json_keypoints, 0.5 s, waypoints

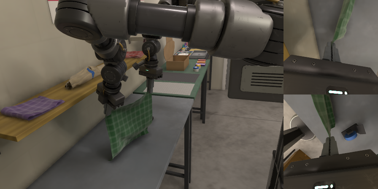R 489 -133 257, 8 4 -100, 94 -34 6, 2. L 577 122 256, 39 -18 -91, -85 31 -42, 2. Base. Camera 128 759 637, 38 -84 -38, -92 -38 -8
{"right": {"points": [478.8, -138.3, 376.9, 478.7, -129.3, 256.7, 499.1, -136.7, 258.1]}, "left": {"points": [531.0, 143.6, 364.6, 568.0, 125.6, 251.3, 586.6, 118.8, 260.5]}, "base": [0.0, 0.0, 0.000]}

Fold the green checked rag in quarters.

{"right": {"points": [452.6, -127.6, 346.0, 445.2, -116.0, 226.3, 464.5, -123.0, 226.2]}, "left": {"points": [509.6, 151.2, 338.7, 534.8, 137.4, 221.8, 552.6, 130.9, 228.1]}}
